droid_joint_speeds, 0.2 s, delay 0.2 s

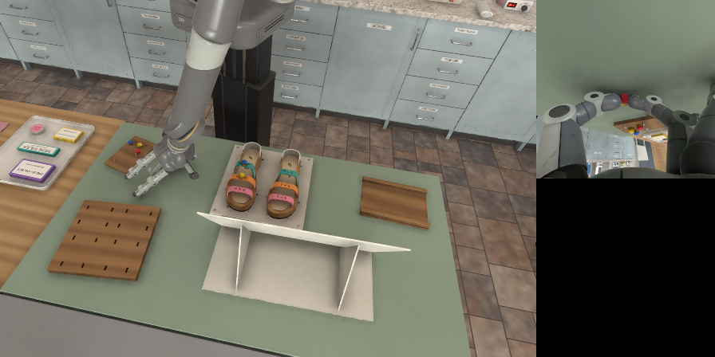R joints -46 68 -20 118 2 16 45, 393 47 10, -8 -42 -91, 94 -32 7, 9, tips 0 -19 158, 30 124 157, 0 13 160, -30 119 161. Torso joints 959. Base. Camera 919 664 847, -59 -30 -75, -51 86 6

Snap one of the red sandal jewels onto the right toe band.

[0.86, -0.28, 0.45, 0.42, 0.05, -1.02, -0.09, 1.00, 0.000, 0.000, 0.000, 0.000, 0.000, 0.000, 0.000, 0.000, 0.000, 0.000, 0.000, 0.000, 0.000, 0.000, 0.000, 0.00]
